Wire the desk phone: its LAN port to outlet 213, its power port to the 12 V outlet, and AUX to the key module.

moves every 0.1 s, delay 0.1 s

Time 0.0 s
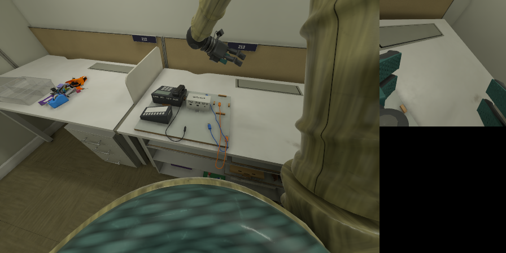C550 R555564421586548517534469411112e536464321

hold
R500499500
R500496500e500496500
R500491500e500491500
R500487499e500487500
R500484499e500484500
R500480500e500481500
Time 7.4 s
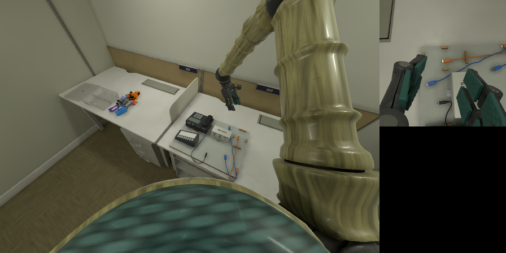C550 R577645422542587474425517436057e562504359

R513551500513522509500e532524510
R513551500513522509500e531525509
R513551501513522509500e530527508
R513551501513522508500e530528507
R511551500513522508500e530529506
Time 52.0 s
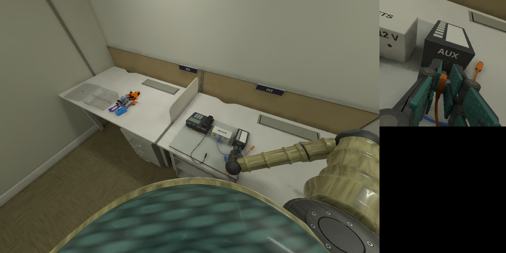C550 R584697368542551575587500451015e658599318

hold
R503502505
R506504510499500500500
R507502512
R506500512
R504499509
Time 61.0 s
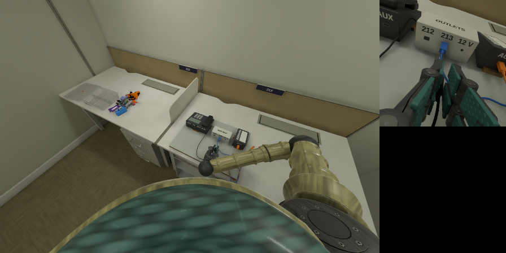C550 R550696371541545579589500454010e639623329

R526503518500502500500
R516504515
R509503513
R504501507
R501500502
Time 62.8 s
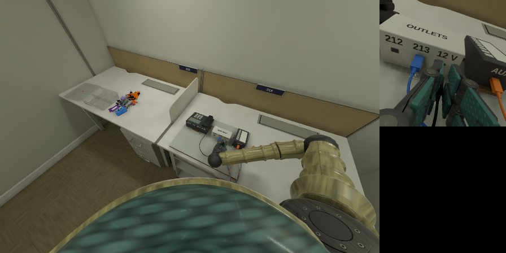C550 R563697383544545578587499451010e645618326

R505499508
R503499505
R502500504
R502500504
hold
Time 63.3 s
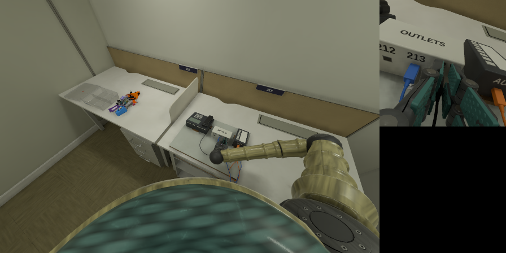C550 R565697387544545578587499451010e646617325

hold
R500501501506500497500
R501502502509500495500
R503500505499500500500
R504496507489501506500
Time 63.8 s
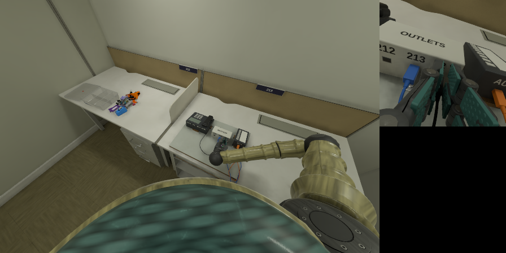C550 R566698387545541580587499451010e645618326

R503498505498500502500
R502502503511500495500
R503501505503501498500
R504497508490501505500
R504497507497500502500
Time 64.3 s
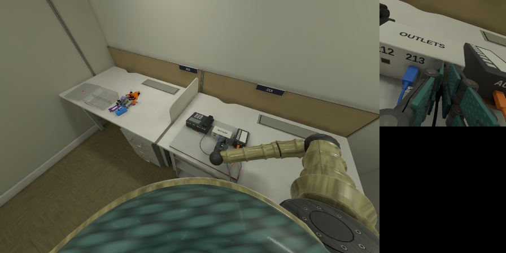C550 R566697388544545578587500451010e647615325

R503501505509500495500
R503502505507500496500
R503500506499501500500e503500497
R504499506497501502500
R504499505500500500500
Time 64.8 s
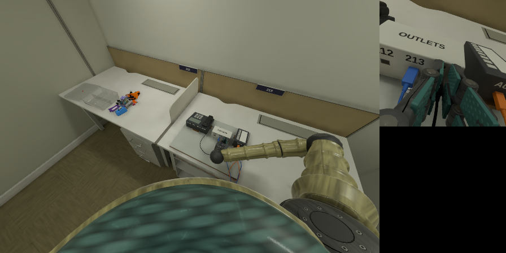C550 R566697388544545578587499451010e647616325

R503500505
hold
hold
R502500502
R500500500
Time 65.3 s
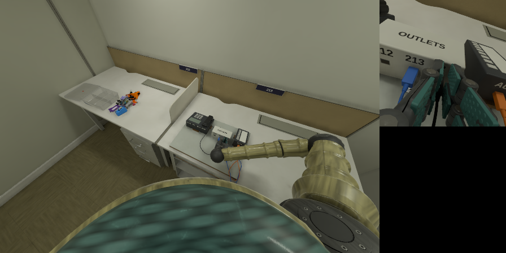C550 R566697388544545578587500451010e647616325

R500499499
R500499499
hold
R500499499500501500514
hold
hold
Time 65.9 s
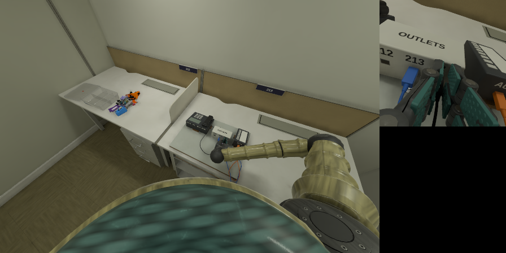C550 R566697388544545578587500451020e646616325

hold
R499500500
hold
hold
hold
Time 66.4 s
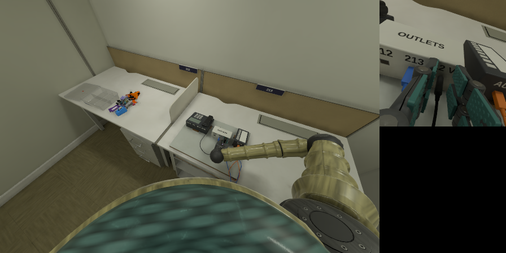C550 R566697388544544578587500451024e646617325

R500500500500500500476
hold
hold
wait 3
R500499501
R500498502501499499500
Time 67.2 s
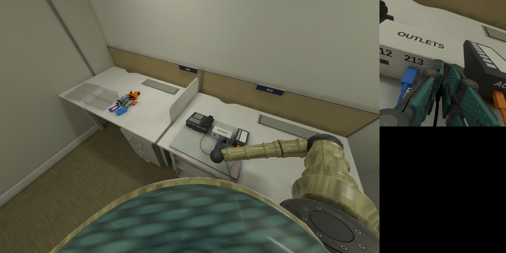C550 R566697388544545578587500450010e646616325

R500500502506499497500
R500501502509500495500
R502499504500500500500
R503497507491500505500
R503498506497500502500
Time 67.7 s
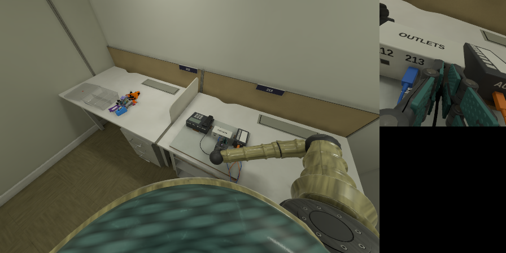C550 R566697388544546577587499451010e647616325

R502500503507500496500
R502500504505500497500
R502498505498501501500
R503498505497500502500
hold
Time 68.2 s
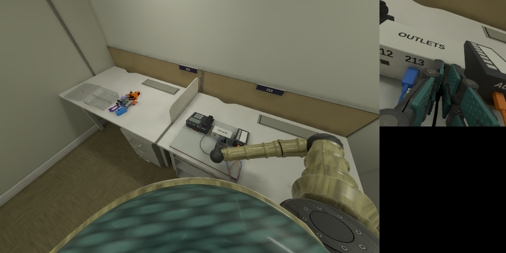C550 R566697388544546578587499451010e646616325

hold
hold
R501499502
R500499500502501499514
hold
hold
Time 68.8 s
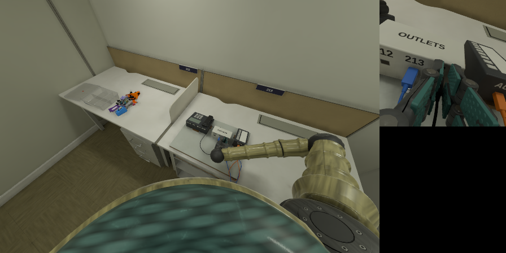C550 R566697388544544578587500451022e646616325

R500499500500500500500
hold
hold
R499500499
hold
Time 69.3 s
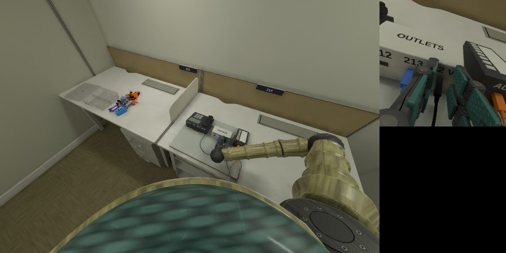C550 R566696388544544578587500451024e646616325

hold
R500500500500500500476
hold
hold
hold
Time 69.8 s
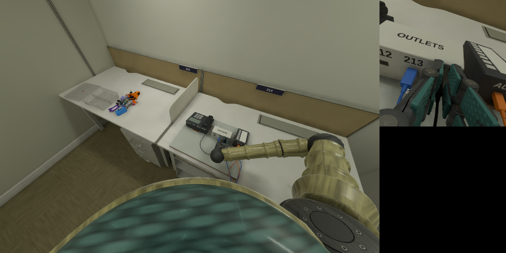C550 R566697388544544578587500451010e646616325

hold
hold
R499500500504500498500
R499501500509500495500
R499501501510499494500
R500501501508499495500
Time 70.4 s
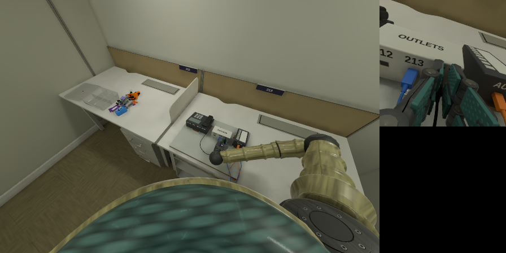C550 R566697388546534582587499451010e644619327

R502499504500500500500
R503498506493500504500
R502499504500500501500
R501501503510500495500
R502501504503500498500
